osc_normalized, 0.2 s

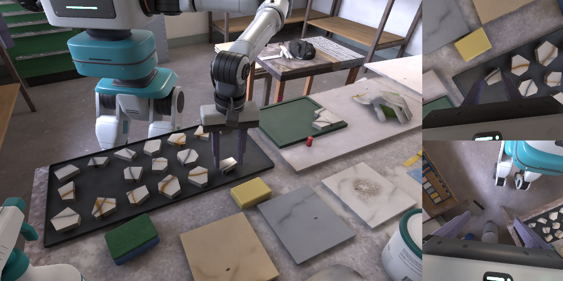R 322 -188 291, 0 0 -100, 0 100 0, 128. L 387 474 34, 0 0 -100, 34 -94 0, 50. Camera 870 540 508, -75 -17 -64, -21 98 -2

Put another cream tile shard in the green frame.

[0.000, 0.000, 0.000, 0.000, 0.000, 0.000, -1.00, -0.016, 0.019, 0.138, 0.000, 0.000, 0.000, 0.30]
